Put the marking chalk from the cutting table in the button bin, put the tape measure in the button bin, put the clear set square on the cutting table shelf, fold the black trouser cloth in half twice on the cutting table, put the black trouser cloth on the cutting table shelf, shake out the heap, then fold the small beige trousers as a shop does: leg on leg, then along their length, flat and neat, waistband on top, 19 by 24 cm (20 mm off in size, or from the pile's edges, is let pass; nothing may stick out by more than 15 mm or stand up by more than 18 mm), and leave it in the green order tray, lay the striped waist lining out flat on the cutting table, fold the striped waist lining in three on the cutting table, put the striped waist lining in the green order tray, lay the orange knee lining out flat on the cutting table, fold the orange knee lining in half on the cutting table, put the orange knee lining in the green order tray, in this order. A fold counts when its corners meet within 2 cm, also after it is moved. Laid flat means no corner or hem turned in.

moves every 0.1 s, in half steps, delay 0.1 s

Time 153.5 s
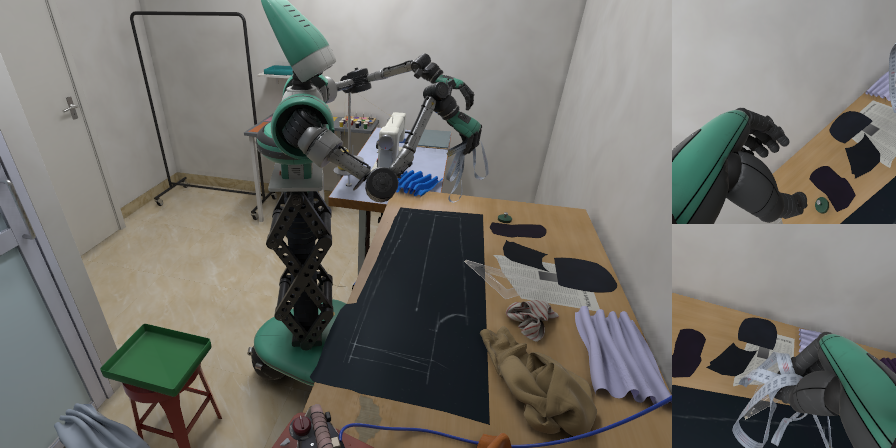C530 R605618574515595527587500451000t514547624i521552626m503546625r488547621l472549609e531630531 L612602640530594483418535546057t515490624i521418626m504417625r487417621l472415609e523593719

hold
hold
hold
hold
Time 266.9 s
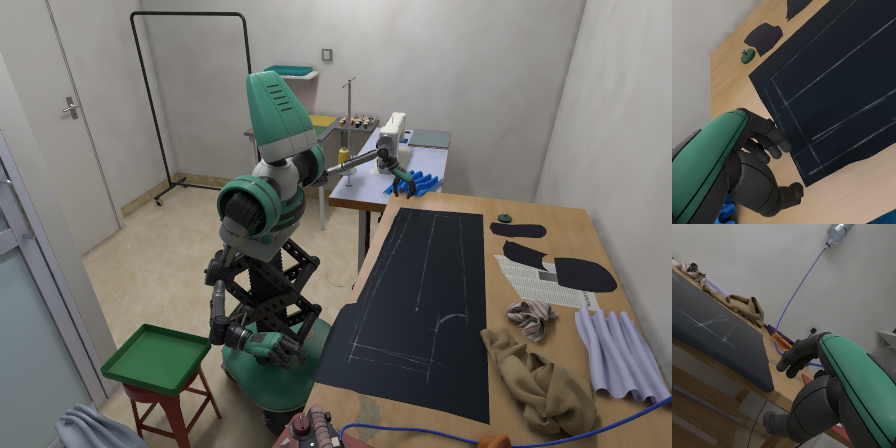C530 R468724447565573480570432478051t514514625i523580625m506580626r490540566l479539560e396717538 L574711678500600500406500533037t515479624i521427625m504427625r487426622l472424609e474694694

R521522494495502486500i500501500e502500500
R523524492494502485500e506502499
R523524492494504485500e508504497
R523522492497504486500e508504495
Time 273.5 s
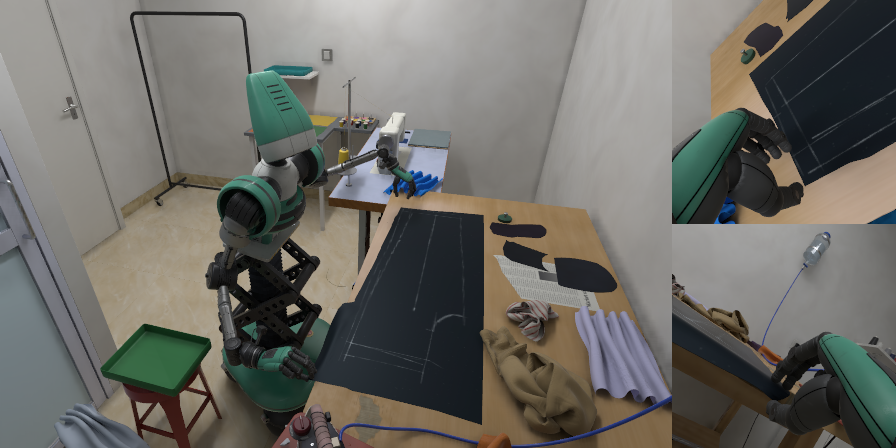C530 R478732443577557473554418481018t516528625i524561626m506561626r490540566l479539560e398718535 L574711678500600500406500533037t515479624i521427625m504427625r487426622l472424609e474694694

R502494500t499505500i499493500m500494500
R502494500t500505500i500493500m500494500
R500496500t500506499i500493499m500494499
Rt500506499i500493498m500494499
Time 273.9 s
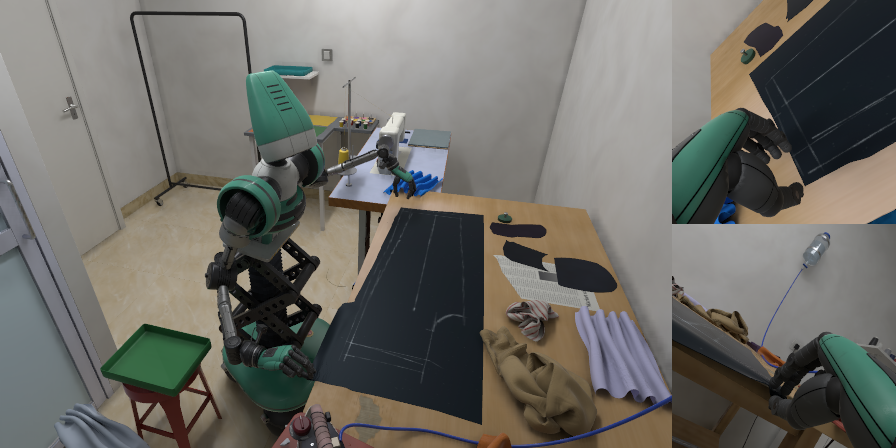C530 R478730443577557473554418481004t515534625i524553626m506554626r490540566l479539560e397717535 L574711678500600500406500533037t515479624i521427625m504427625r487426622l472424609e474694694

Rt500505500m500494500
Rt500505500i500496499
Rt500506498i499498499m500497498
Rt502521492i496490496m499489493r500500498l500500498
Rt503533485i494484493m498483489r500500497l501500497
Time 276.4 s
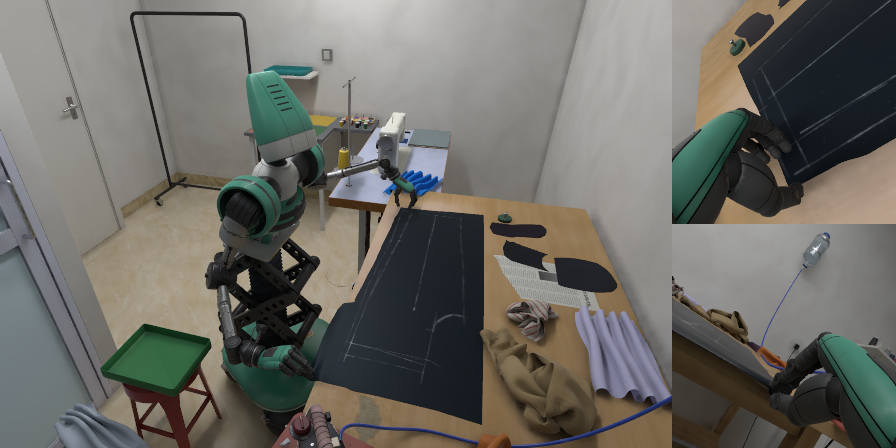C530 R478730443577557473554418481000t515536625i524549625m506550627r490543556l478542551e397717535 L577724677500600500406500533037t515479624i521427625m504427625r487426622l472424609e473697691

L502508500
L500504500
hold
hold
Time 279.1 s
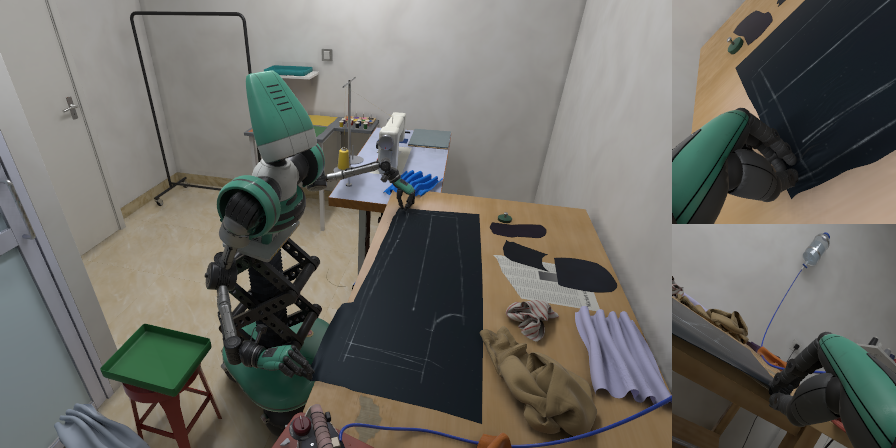C530 R478730443578557473554418481000t515536625i524549625m506550627r490543556l478542551e397717535 L577726676500600500406500533002t515463625i521445626m504447625r487448622l472448610e473698691

Lt500494500i500507499m500504500
Lt500494499
Lt501491497i499505498m500502499
Lt502477491i498512495m501506497
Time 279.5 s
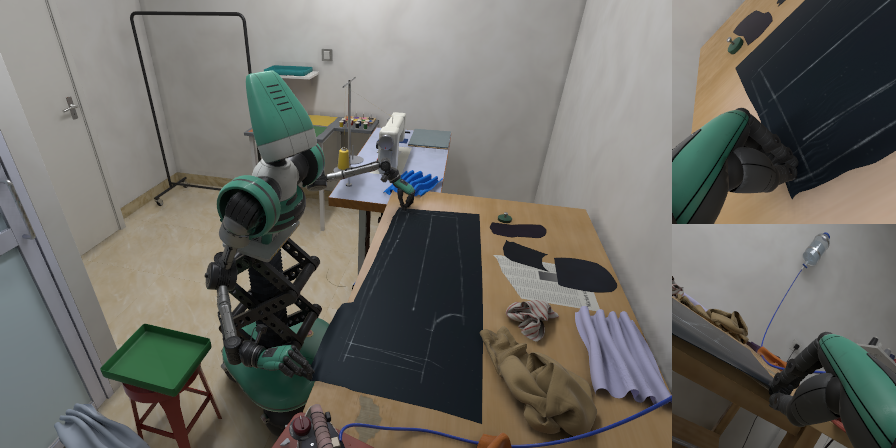C530 R478730443578557473554418481000t515536625i524549625m506550627r490543556l478542551e397717535 L577726676500600500406500533000t515459626i522450626m504452626r487453622l472451610e473698691

Lt504465483i497518492m501510495
Lt506463480i498520490m501510494
hold
hold
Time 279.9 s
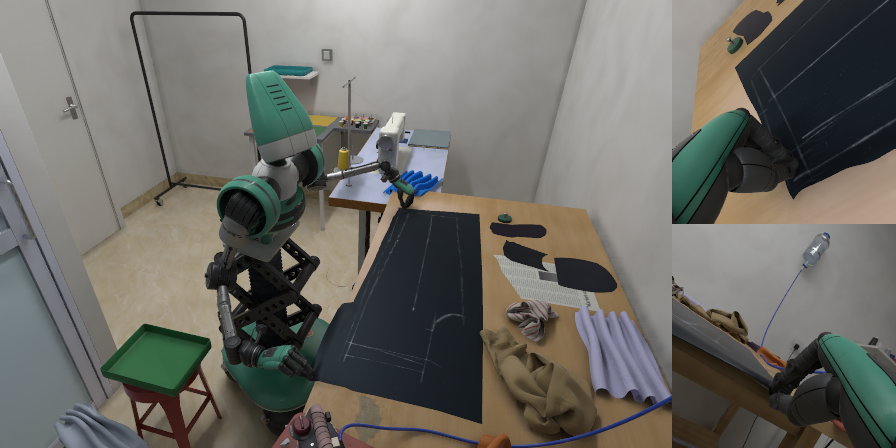C530 R478730443578557473554418481000t515536625i524549625m506550627r490543556l478542551e397717535 L577726676500600500406500533000t514456625i522451625m505454625r487453622l472451610e473698691

Lt506467482
Lt506467482
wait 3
R502494500 L502500500
R504488500500500502500 L502494500
R506480497500500504500e478492486 L504486500
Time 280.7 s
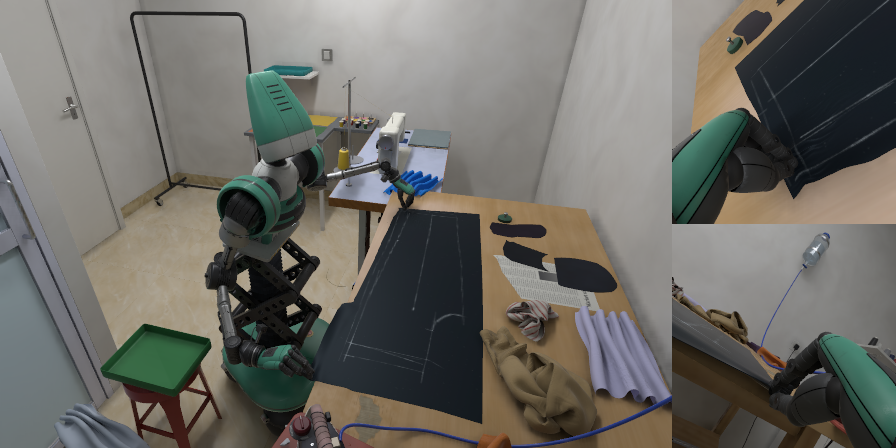C530 R478730443577557473554418481000t515536625i524548625m506550627r490543556l478542551e397717535 L577726676500600500406500533000t514454624i521449626m504453625r487453622l472451610e473698691

R508474497503500506500e468486479 L504478500
R508474497503500506500e465482478 L504476500
R510474497501500506500e467480477 L504476498
R508474497501500506500e467480473 L506478497t501504500i500500499m500496500r500496500l500498500
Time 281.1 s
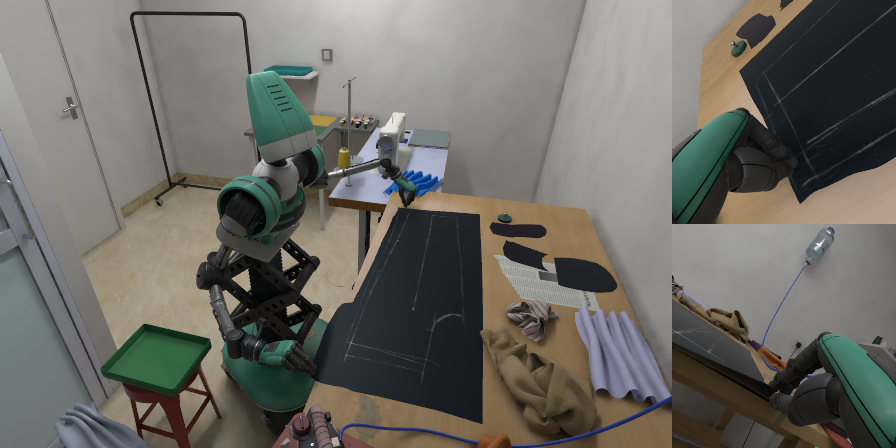C530 R479725443575561474558421480000t515536625i524548625m506550627r490543556l478542551e392715532 L578722676500600500406500533000t514453624i521449626m504453625r487453622l472451610e475696692

R508474497502500504500e467478473 L506480497i501500500l500496500
R508478499502500502500e471480477 L504484500t500504500i501500500m499496501r500497500
R506484499500500502500e478482480 L502486500t500492496i500505498m499500499
R502492500500500502500e487490489 Lt500496498i499503499m499500500
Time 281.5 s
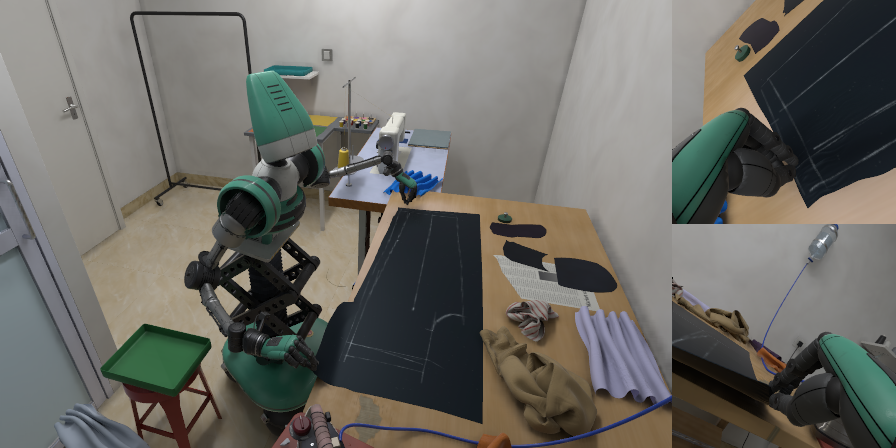C530 R481720442573564475560423479000t515536625i524548625m506550627r490543556l478542551e385710526 L579718676500600500406500533000t514458624i522448626m504449625r487449622l472448609e477695692

Lm500501500
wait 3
Lm501501499
hold
hold
L500502498
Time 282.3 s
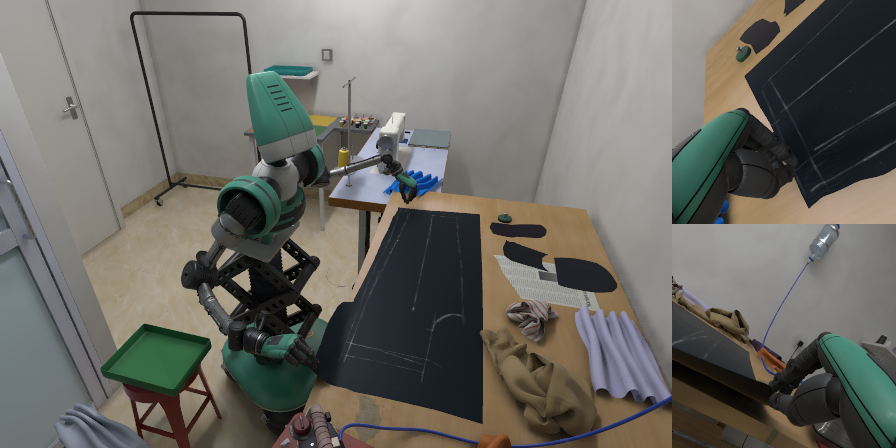C530 R481720442573564475560423479000t515536625i524548625m506550627r490543556l478542551e383709525 L579718676500600500406500533000t514457623i522448626m504450625r487449622l472447610e477695693

L495518494500500498500t501500500i500499500m500499500r500497500l500497500
L493534491500500496500t500510501i501487502m500489501r500489501l498490501
L493528493t500520501i501482501m500482502r500484501l499484500
Lt500522500i500481500m500481500r500481500l500485500
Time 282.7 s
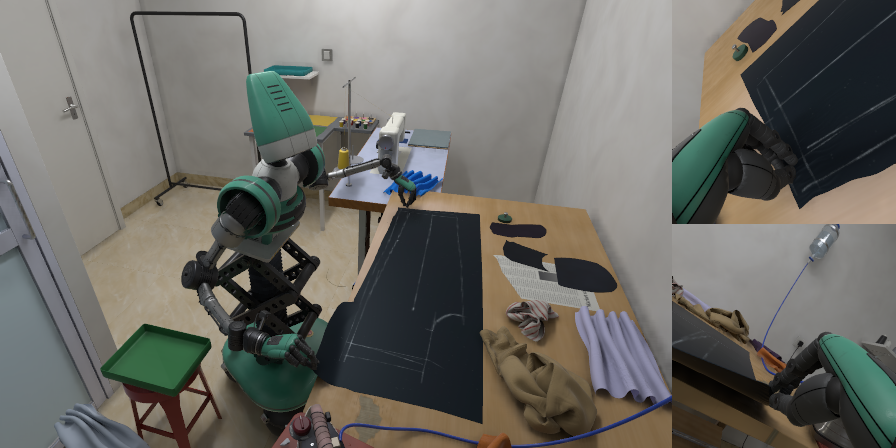C530 R481720442573564475560423479000t515536625i524548625m506550627r490543556l478542551e383709525 L578722675501600500406501533003t514461624i522442627m504444626r487443622l471442610e475697692

Lt500515500i499486499r500488499l501490499
Lt501507500i499494499m500493499r500493499l501491499
hold
Lt501500500i499501499
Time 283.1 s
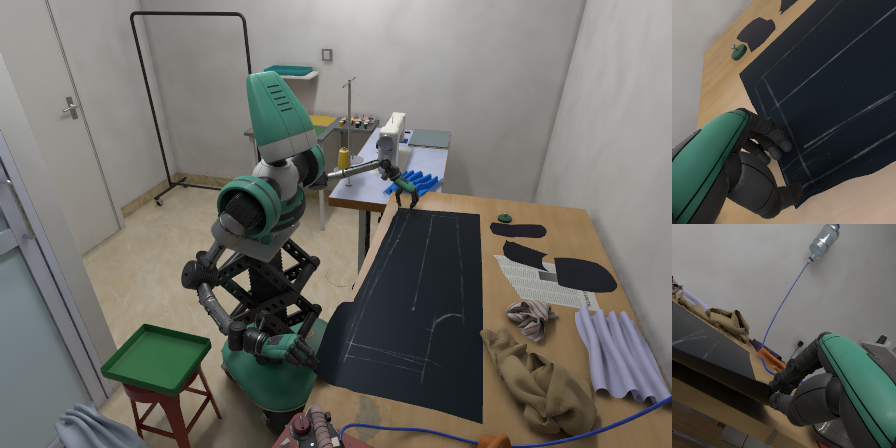C530 R481720442573564475560423479000t515536625i524548625m506550627r490543556l478542551e383709525 L578723675501600500406501533037t514479624i522426626m504428625r487428622l472428609e474697691

Lr500499500
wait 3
L500510498
L500518498
L500516500
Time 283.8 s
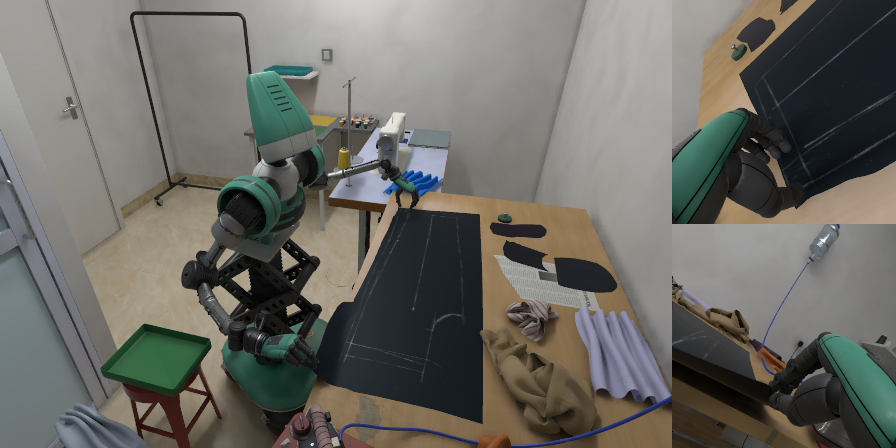C530 R481720442573564475560423479000t515536625i524548625m506550627r490543556l478542551e383709525 L578723674502600500406501533037t515479624i521427625m504427626r487426622l472424609e474697691

hold
hold
hold
L500502500
L500504500
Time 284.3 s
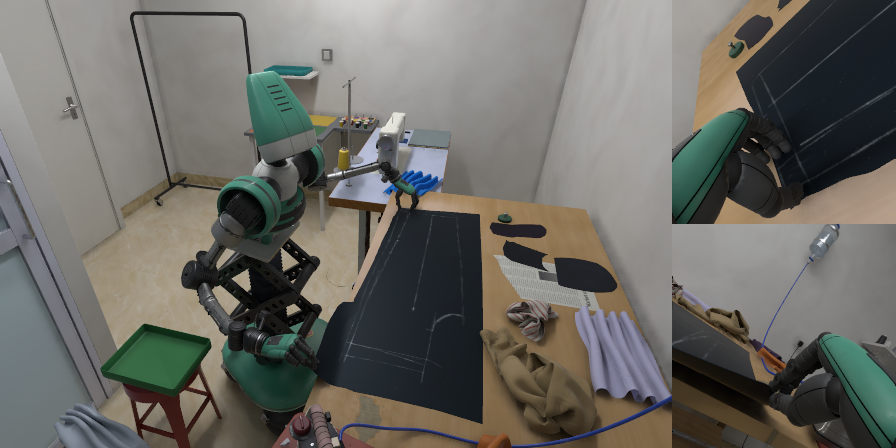C530 R481720442573564475560423479000t515536625i524548625m506550627r490543556l478542551e383709525 L578725674501600500406501533037t515479624i521427625m504427626r487426622l472424609e474698691

L500504500
hold
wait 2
L500502500
L500504500
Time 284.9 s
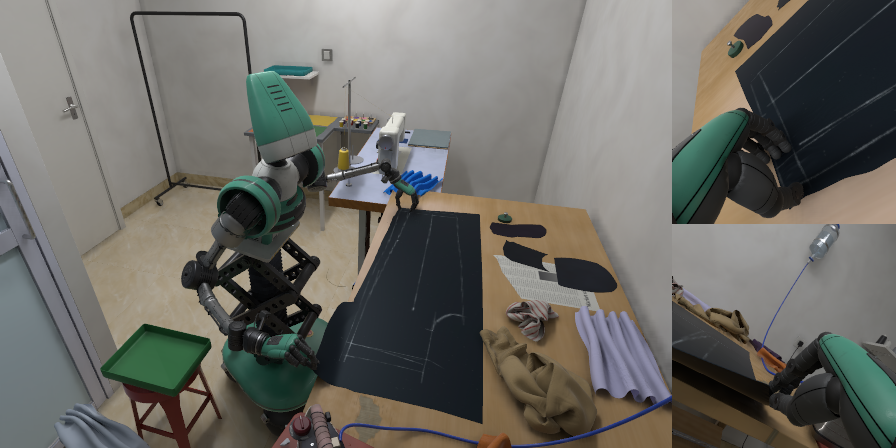C530 R481720442573564475560423479000t515536625i524548625m506550627r490543556l478542551e383709525 L578726674501600500406501533037t515479624i521427625m504427626r487426622l472424609e474698690

L498504500
hold
Lt500500501i501500500
L500504500
hold
L500508500
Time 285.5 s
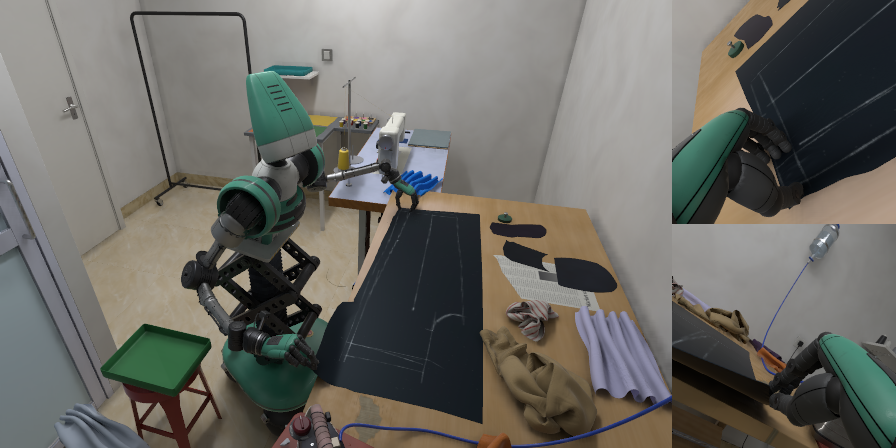C530 R481720442573564475560423479000t515536625i524548625m506550627r490543556l478542551e383709525 L578726674502600500406502533037t515479624i521427625m504427625r487426622l472424609e474698690

L500510500
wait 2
Lt501494500i500505500m500505500r500505500l500506500
hold
Li499505500m500505500r500505500l500506500
Lt500493500i499505500m500506500r500505500l500505500
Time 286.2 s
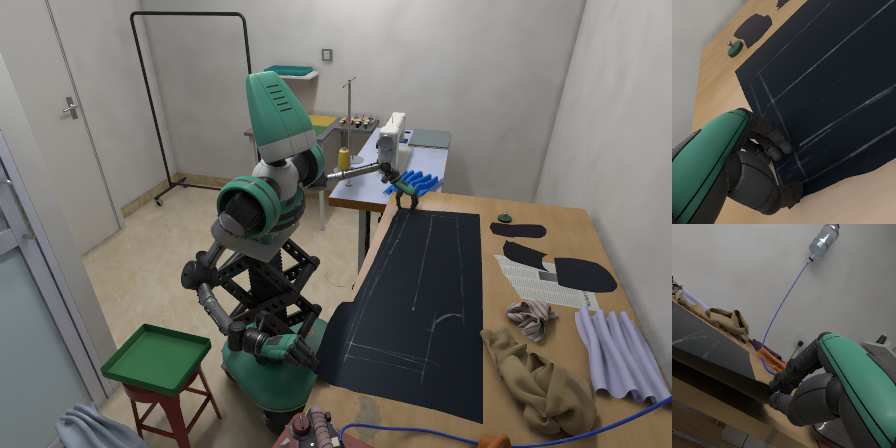C530 R481720442573564475560423479000t515536625i524548625m506550627r490543556l478542551e383709525 L578726674501600500406501533033t515478625i522430625m504430626r487430622l472429609e474698691

Lt500493499i500505500m500506500r500505500l500505500
Lt500492499i500505500m500506500r500505500l500505500
Lt501492499i500505500m500506500r500505500l500505500
Li500505500m500506500r500505500l500505500
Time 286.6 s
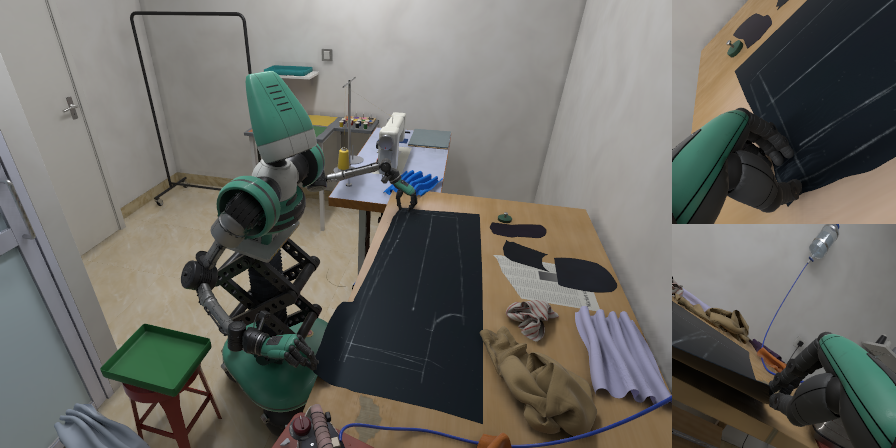C530 R481720442573564475560423479000t515536625i524548625m506550627r490543556l478542551e383709525 L578726674501600500406501533023t514475625i521436625m504437626r487436622l472435609e474698691

Lt501494500i500505500m500506500r500505500l500505500
Lt501495500i500506500m500506500r500505500l500505500
Lt500494500i500506500m500506500r500505500l501505500
Lt500493500i500506500m500506500r500505500l501505500
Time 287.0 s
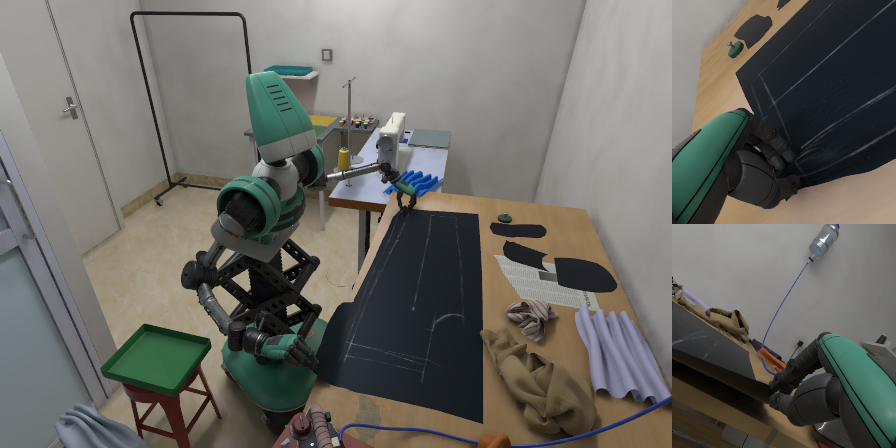C530 R481720442573564475560423479000t515536625i524548625m506550627r490543556l478542551e383709525 L578726674502600500406502533012t515470625i521442626m504443626r487442622l472441609e474698690

Lt500492499i500506499m500506499r500505500l500505500
Lt501491499i500506499m500506499r500505500l500505500
Lt501491499i500506499m500505499r500506500l500505500
Lt501491499r500505500l500504500
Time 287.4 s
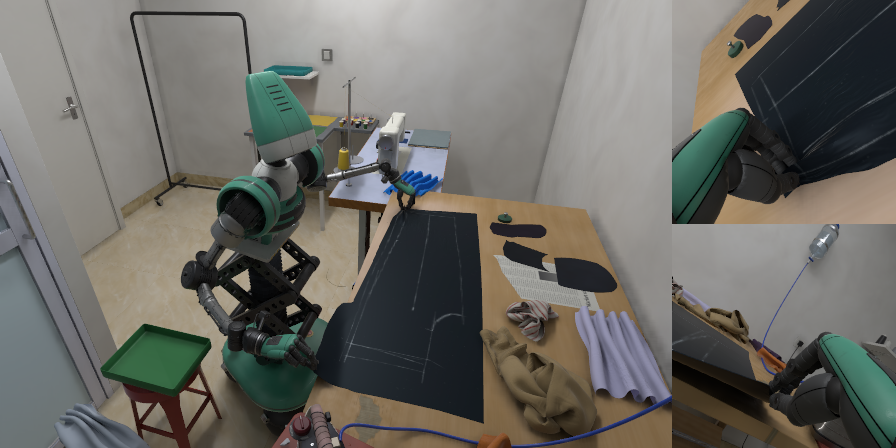C530 R481720442573564475560423479000t515536625i524548625m506550627r490543556l478542551e383709525 L578726674501600500406501533001t514466625i521449625m504450625r487448622l472447609e474698690

Lt501491499
Lt501487496i499505498m501503498
Lt503474490i498512495m501507497
Lt505463481i498519491m501511494
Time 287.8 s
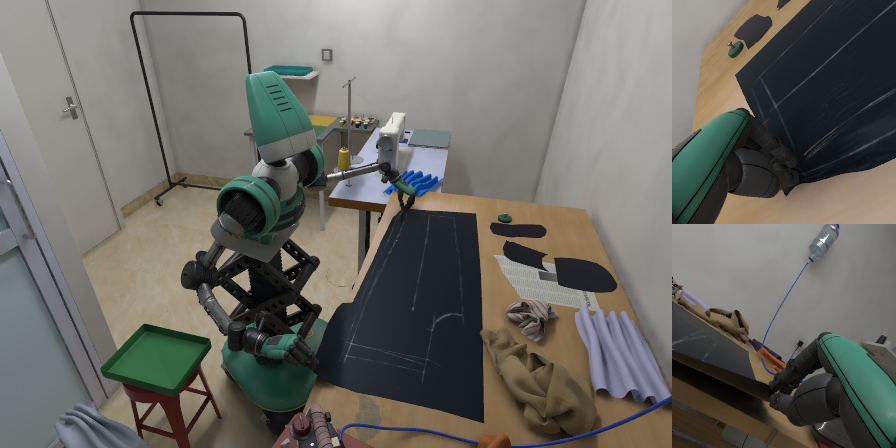C530 R481720442573564475560423479000t515536625i524548625m506550627r490543556l478542551e383709525 L578726674502600500406501533000t515464626i521450625m504452625r487453622l472451609e474698690

Lt505460480i498521490m501511494
L500512502
hold
hold
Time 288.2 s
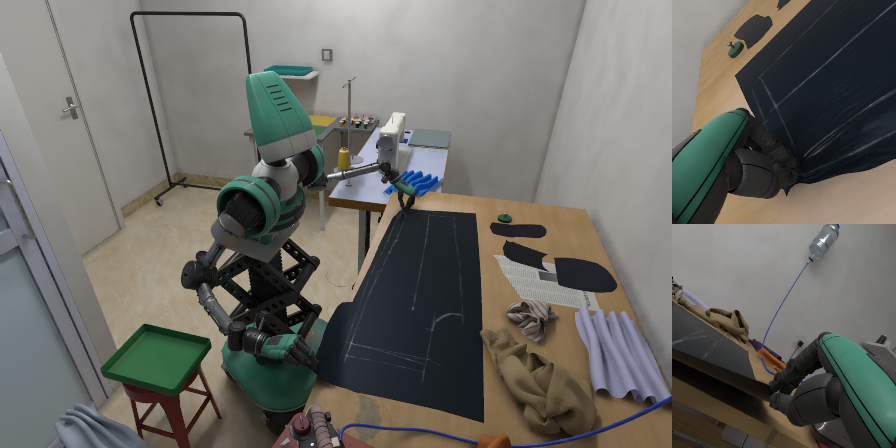C530 R481720442573564475560423479000t515536625i524548625m506550627r490543556l478542551e383709525 L578726674502600500406502533000t514462625i521451625m504452625r487453622l472451609e474698690

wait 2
L500506500
L502500500
L502492500
L502484500
L502476500
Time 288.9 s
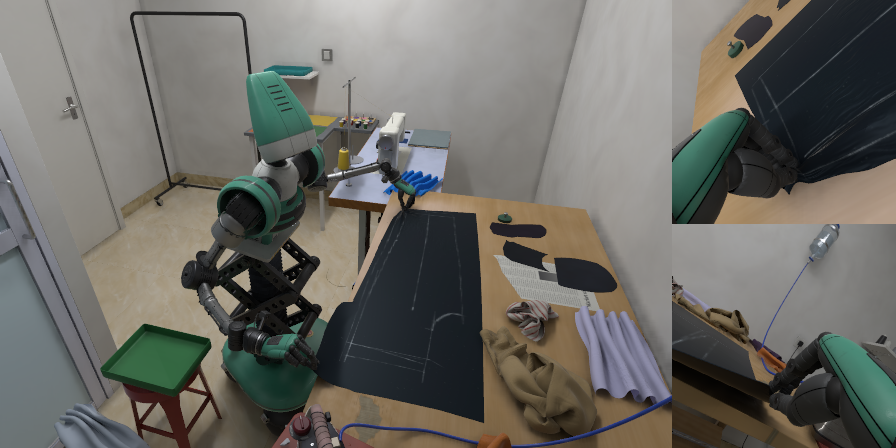C530 R481720442573564475560423479000t515536625i524548625m506550627r490543556l478542551e383709525 L578726674501600500406501533000t514462625i521451625m504452625r487453622l472451609e474698691

L504474500
L504476500
L504478500
L502480500
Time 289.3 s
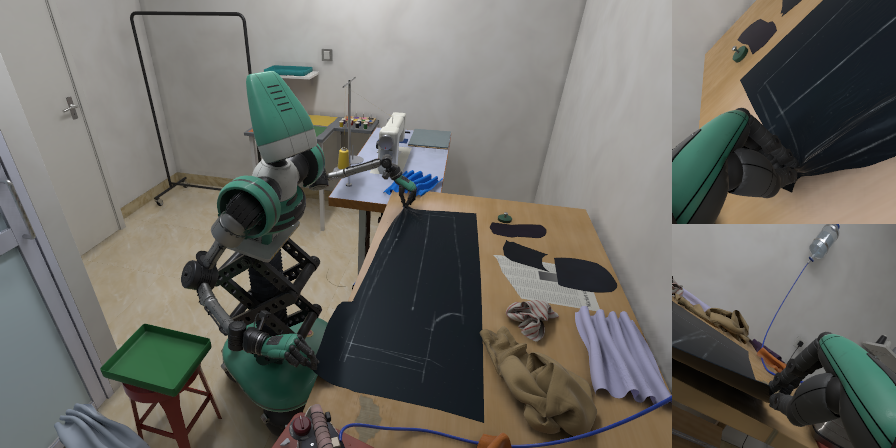C530 R481720442573564475560423479000t515536625i524548625m506550627r490543556l478542551e383709525 L579721674501600500406501533000t514461625i522451625m504452625r487453622l472451609e475697691

L500486500
L500492500
hold
hold
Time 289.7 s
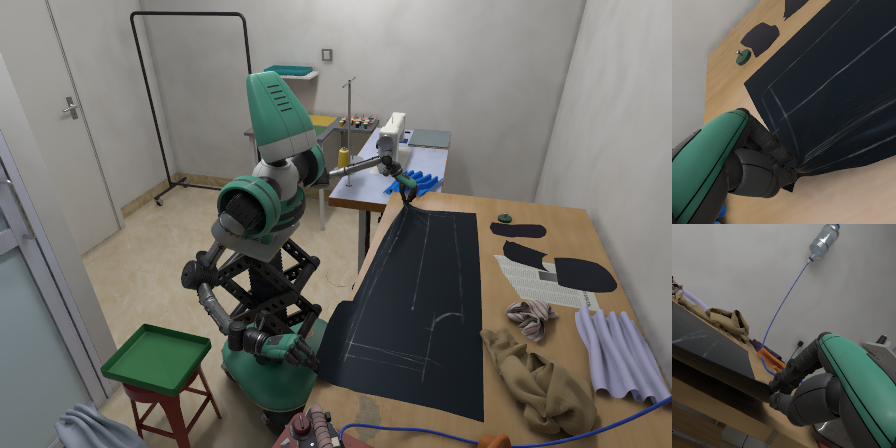C530 R481720442573564475560423479000t515536625i524548625m506550627r490543556l478542551e383709525 L579718674501600500406501533000t514461625i522451625m504452625r487453622l472451609e476696692

hold
hold
hold
L500502502
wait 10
R506492499500500502500 L502496500
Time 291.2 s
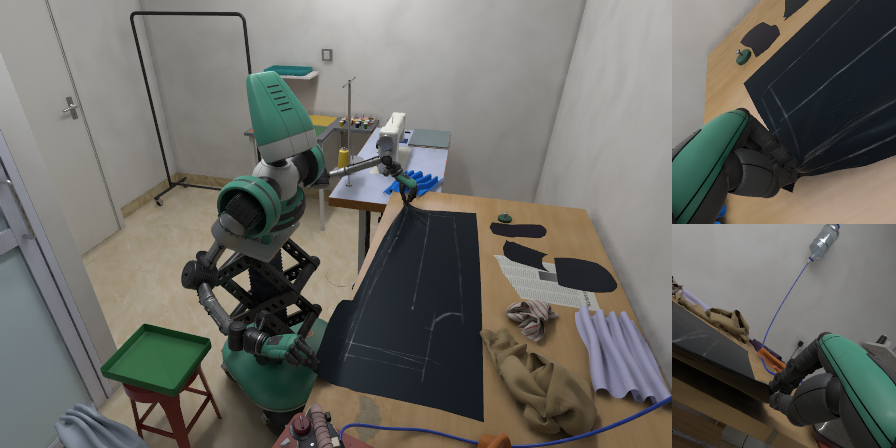C530 R481720442573564475560423479000t515536625i524548625m506550627r490543556l478542551e383709525 L579718674501600500406501533000t514461625i522451625m504452625r487453622l472451609e476696692

R512482497500500504500 L504494500
R519472494503500506500 L506490497
R523464494503500506500 L510488497
R525462493503500506500 L510486497
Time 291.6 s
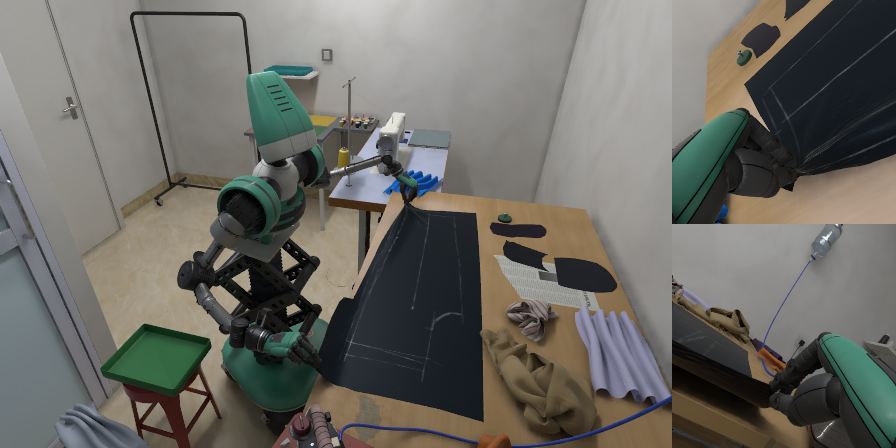C530 R483716441571566476562425478000t515536625i524548625m506550627r490543556l478542551e381706520 L580717674501600500406501533000t514461625i522451625m504452625r487453622l472451609e477695692

R527462493501500506500 L510486497500500502500
R527462493501500508500 L510488497
R527460493503500508500e479442432 L512488497
R525462493503500506500e485438433 L510488497
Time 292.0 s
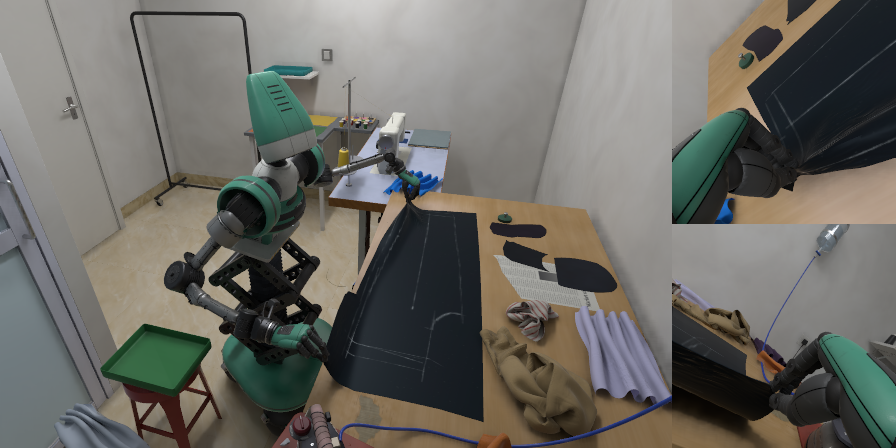C530 R489709440567570476566429477000t515536625i524548625m506550627r490543556l478542551e376698508 L582714673500600500406500533000t514461625i522451625m504452626r487453622l472451609e480693693

R527462493503500506500e492442439 L510486497
R529464493503500508500e502452443 L510488497
R533468492503500508500 L512492497500500502500
R537474490503500510500 L514492497
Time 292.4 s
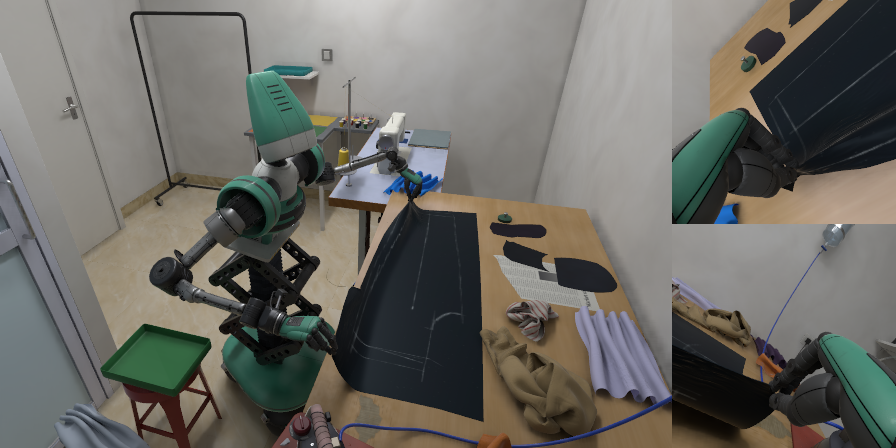C530 R494701438563574478570433476000t515536625i524548625m506550626r490543556l478542551e374686495 L584712672500600500406500533000t514461625i522451625m504452626r487453622l472451609e483691693

R539476488503500510500 L514494495
R537476490503500510500 L514492495
R537474490503502510500t505538481 L512494497
R537474490503502510500 L512494497
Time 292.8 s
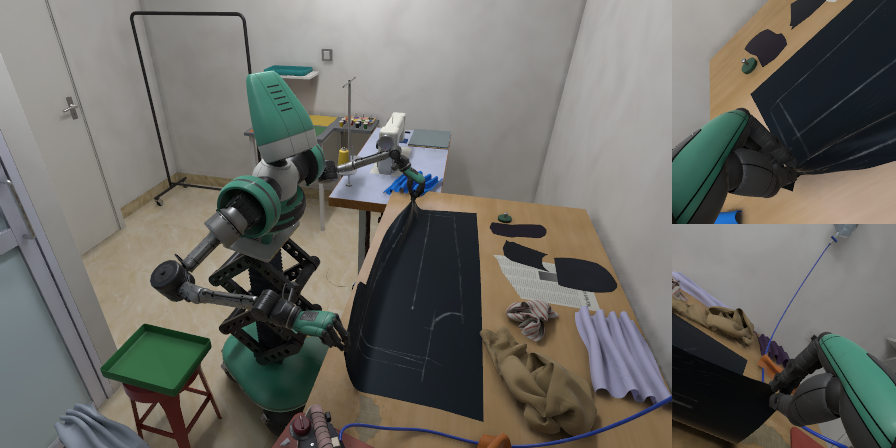C530 R502696436558579480575439475000t515536625i524548625m506550626r490543556l478542551e380683485 L587710671499600500406499533000t514461625i522451625m504452626r487453622l472451609e486689694

R537474488503500510500 L514494495
R537476488505500512500 L514494495
R537476490505500510500e534458456 L512492497
R529480493503500508500e529466467 L510494497
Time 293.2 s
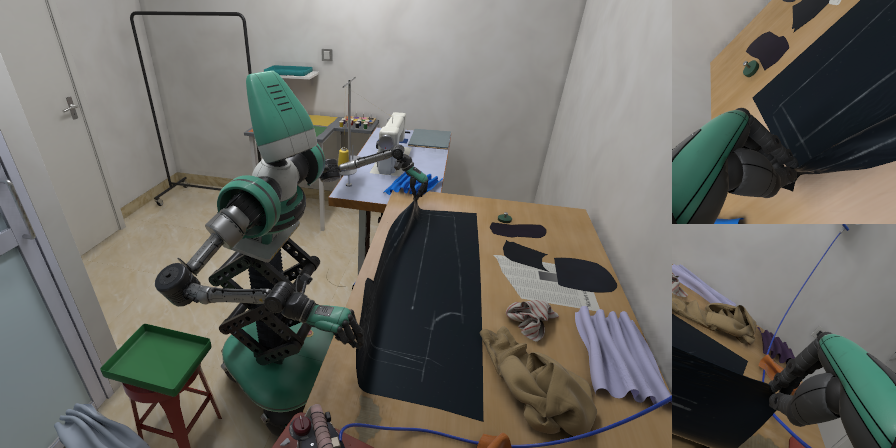C530 R510691433551584482579446472000t515536625i524548625m506550626r490543556l478542551e388679476 L590709670499600500406499533000t514461625i522451625m504452626r487453622l472451609e489688694

R522486496501500506500e522476478 L508496497
R512492497
hold
hold
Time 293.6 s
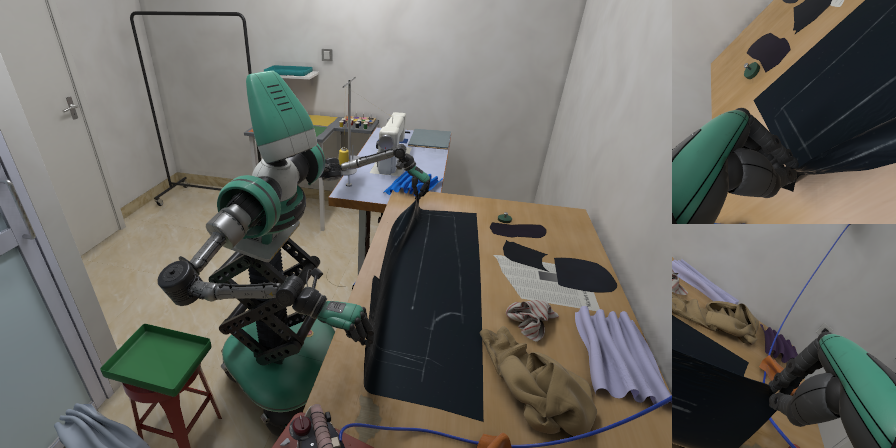C530 R515688432547587483582450472000t515536625i524548625m506550626r490543556l478542551e392673470 L591708670499600500406499533000t514461625i522451625m504452626r487453622l472451609e491687693

hold
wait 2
R500500502
hold
hold
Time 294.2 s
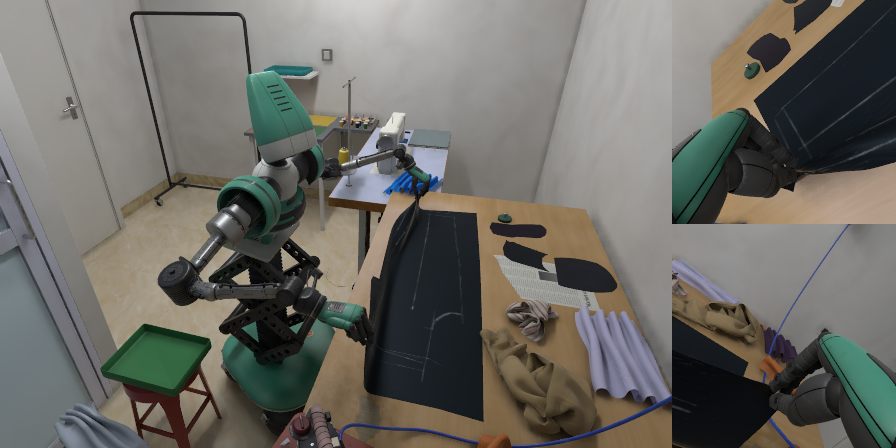C530 R515688432548586483582450472000t515536625i524548625m506550626r490543556l478542551e392673471 L591708670500600500405500533000t514461625i522451625m504452626r487453622l472451609e491687693

R500498500
hold
hold
hold
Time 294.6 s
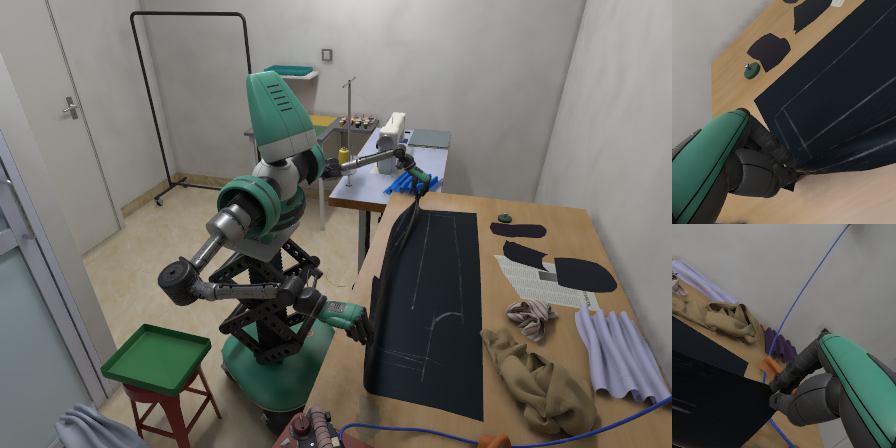C530 R515688432548586483582450472000t515536625i524548625m506550626r490543556l478542551e392673471 L591708670500600500405499533000t514461625i522451625m504452626r487453622l472451609e491687693

hold
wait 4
R512496497503500506500 L504498500
R525492493505500512500 L510496497
R541488492508500519500 L517496494
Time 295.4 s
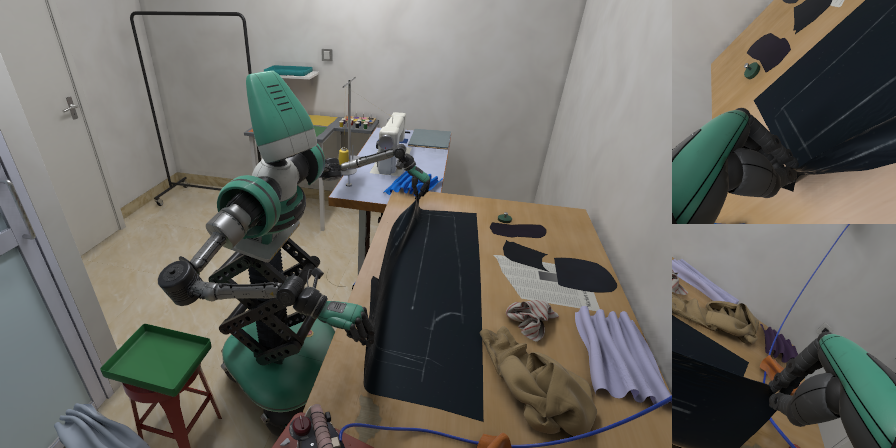C530 R515688432547587483582450472000t515536625i524548625m506550626r490543556l478542551e394672470 L591708670500600500406499533000t514461625i522451625m504452626r487453622l472451609e491686693

R553486488509500525500 L521498494
R557482486509500527500 L524496495
R555482486509500525500 L522496496
R545484489506500521500 L518496496
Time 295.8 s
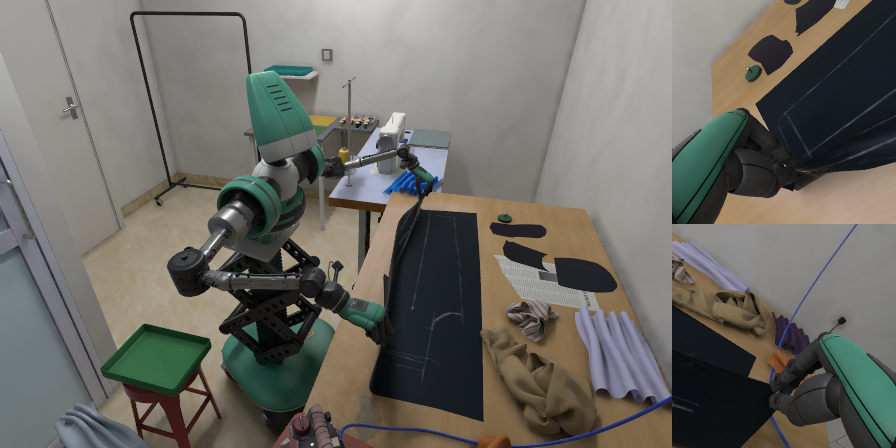C530 R524686430533594489588465469000t515536625i524548625m506550626r490543556l478542551e406655461 L595708669499600500405499533000t514461625i522451625m504452626r487453622l472451609e495685693

R533488492504500516500 L512496497e510490501
R516494496 L506498497
R504498500
L500498500
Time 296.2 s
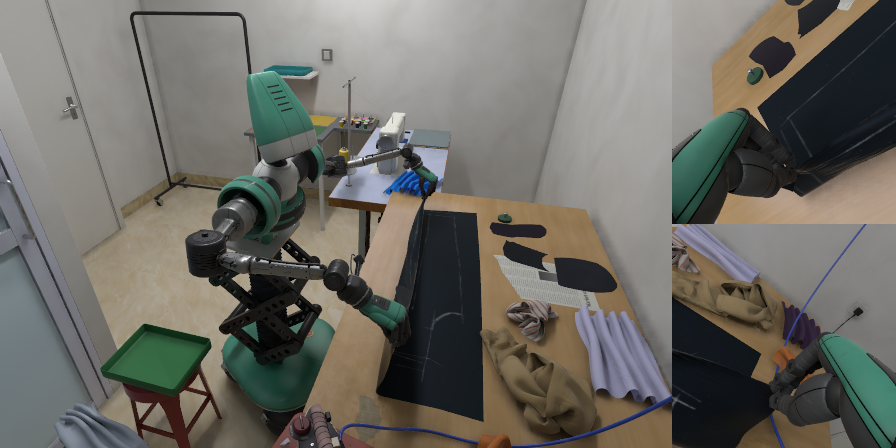C530 R532683427520598493592479468000t515536625i524548625m506550626r490543556l478542551e418641459 L598707668499600500405499533000t514461625i522451625m504452626r487453622l472451609e497683692

hold
hold
R498498500 L498500500
R496498502 L496500500 B502500500
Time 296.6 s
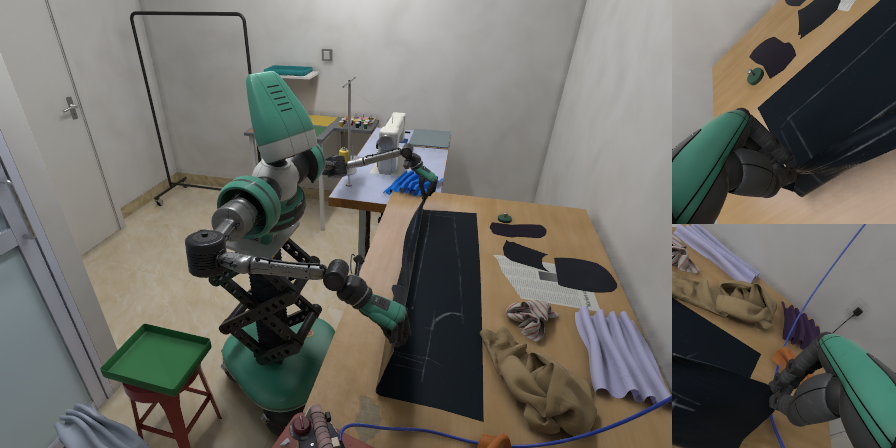C530 R532683427520598493592479468000t515536625i524548625m506550626r490543556l478542551e418641459 L598707668500600500405500533000t514461625i522451625m504452626r487453622l472451609e497683692

R492498503 L492498503 B504500500
R490500503 L490500505 B505500500
R488502505 L489502507 B506499500
R485500508 L485500508 B508499500
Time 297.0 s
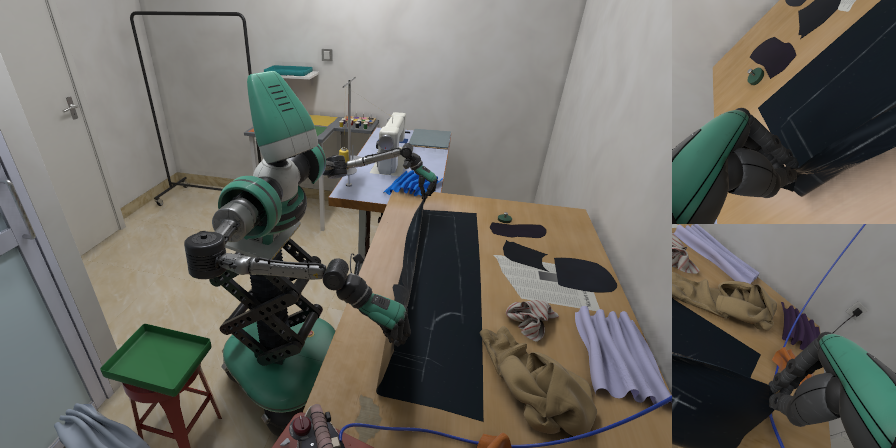C530 R532683428520598493592479468000t515536625i524548625m506550626r490543556l478542551e418642459 L598707668500600500405500533000t514461625i522451625m504452626r487453622l472451609e497683692

R483498508 L481498508 B510499500
R481500508 L481498510 B511499500
R479500510 L479500512 B512498500
R475500513 L477500512 B513498500
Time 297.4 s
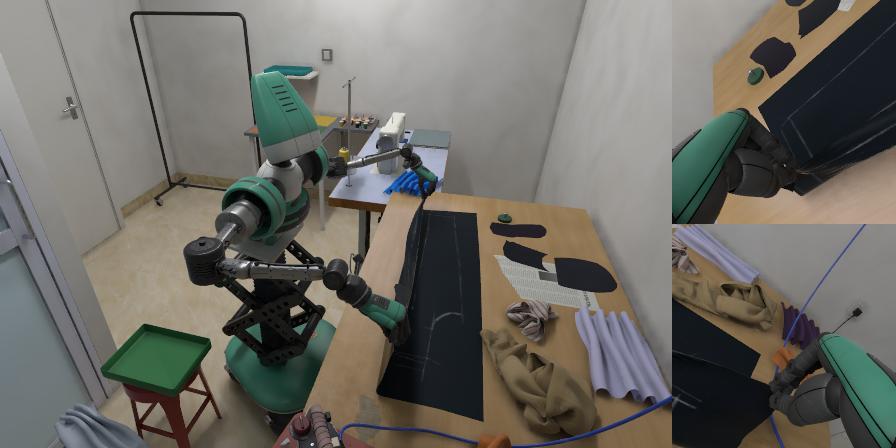C530 R532683428520598493592479468000t515536625i524548625m506550626r490543556l478542551e417646457 L598707668500600500405500533000t514461625i522451625m504452626r487453622l472451609e497684692

R473498513 L473498513 B514498500
R473500513 L473498513 B515498500
R473498513 L471500515 B516498500
R471500513 L471500515 B517498501
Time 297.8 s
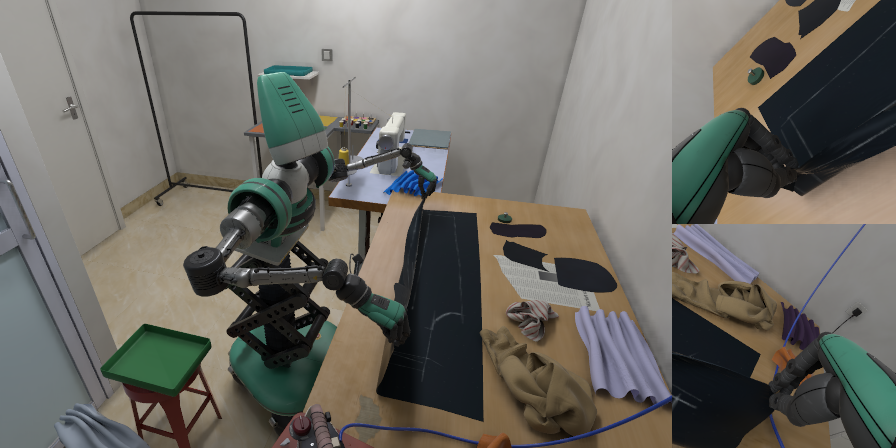C530 R532683428520598493592478468000t515536625i524548625m506550626r490543556l478542551e418653456 L598707668500600500405500533000t514461625i522451625m504452626r487453622l472451609e498687690

R469500515 L471500515 B517497501
R469500515 L471500515 B517497500
R469498513 L469498513 B516498500
R469500513e479522512 L469498515 B516498500
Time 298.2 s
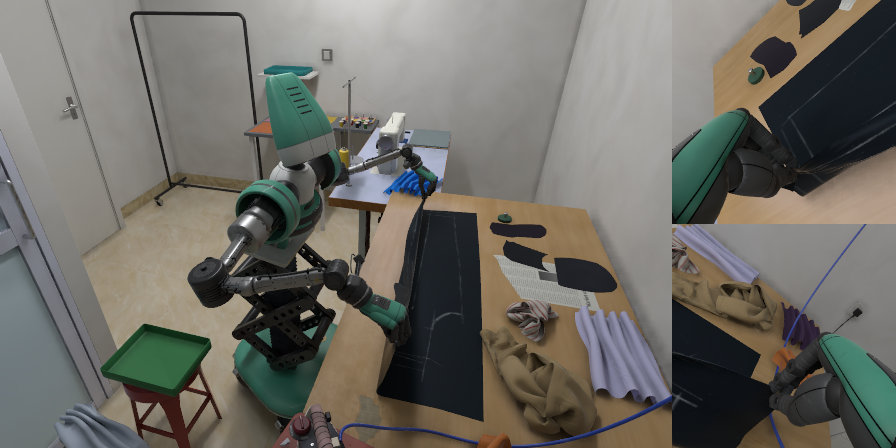C530 R532683428520598493592479468000t515536625i524548625m506550626r490543556l478542551e419662454 L598707668500600500405500533000t514461625i522451625m504452626r487453622l472451609e499690686

R471498515e479520512 L472500517 B516498500
R473500515 L473500515 B516498500
R475500511 L473500513 B515498500
R475500511 L475498513 B514498500
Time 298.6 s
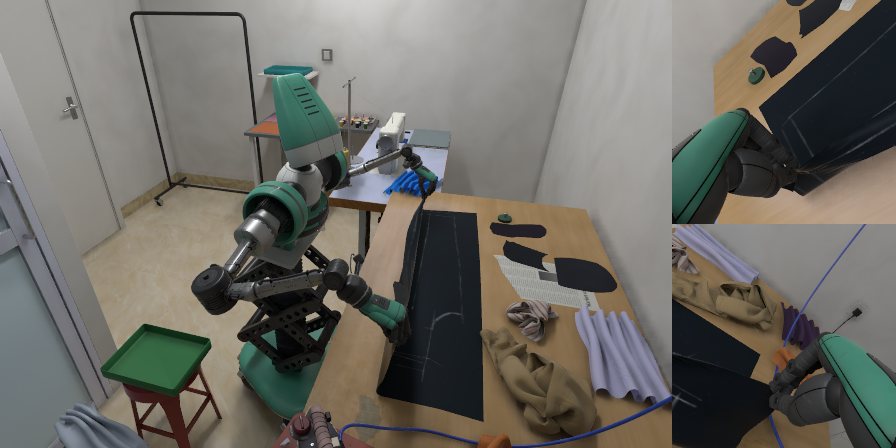C530 R533683428520598493592478468000t515536625i524548625m506550626r490543556l478542551e421667454 L598707668500600500405500533000t514461625i522451625m504452626r487453622l472451609e500693683

R475498511 L477498510 B512498500
R477500512 L479500510 B511498500
R481498510 L481500510 B510498500
R485500508 L483498508 B509499500
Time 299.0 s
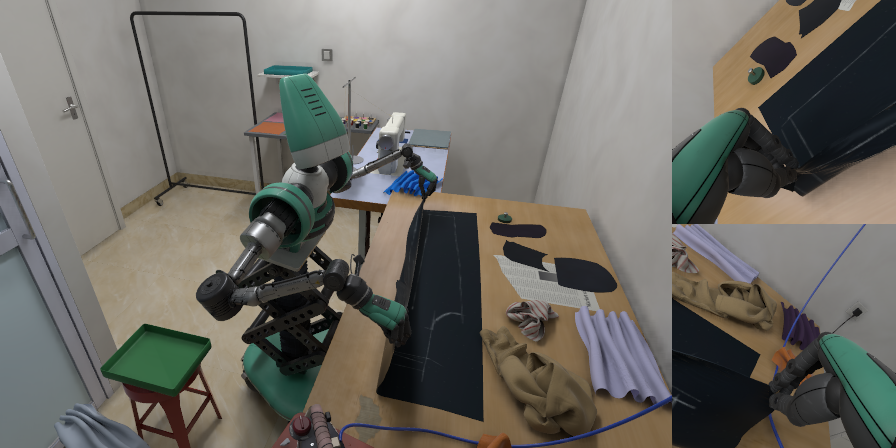C530 R532683428520598493592479468000t515536625i524548625m506550626r490543556l478542551e423672455 L598707668500600500406500533000t514461625i522451625m504452626r487453622l472451609e501695679

R486500505 L487500507 B508499500
R488498505 L489500507 B506499500
R492498505 L492498505 B504500500
R494500503 L494498503 B503500500
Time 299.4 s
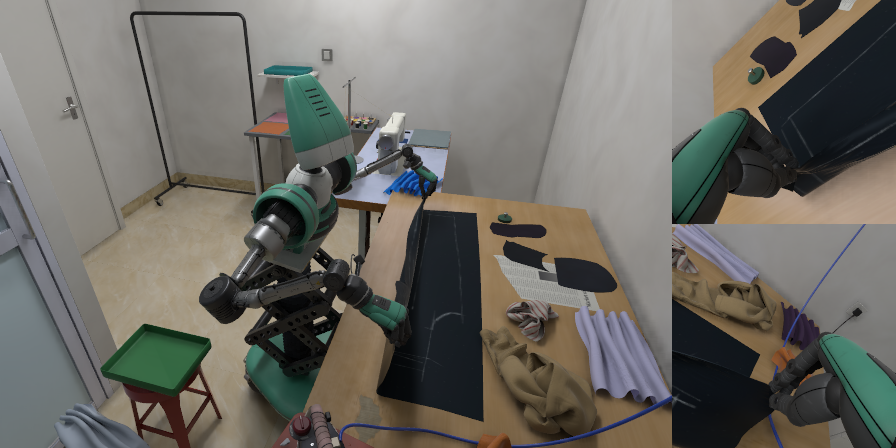C530 R533683427520598493592479468000t515536625i524548625m506550626r490543556l478542551e424674455 L599707668500600500406500533000t514461625i522451625m504452626r487453622l472451609e501696677

hold
L500500500
hold
hold
